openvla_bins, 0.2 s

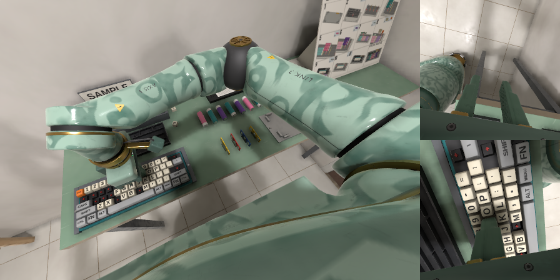R -188 89 404, 0 50 87, 40 79 -46, 0. L -503 197 254, 0 50 87, -41 -79 45, 30. Base. Head -24 60. Camera 439, 0 -50 -87

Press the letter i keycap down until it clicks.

128 132 135 128 128 128 0 128 128 128 128 128 128 70 128 128 128 128 128
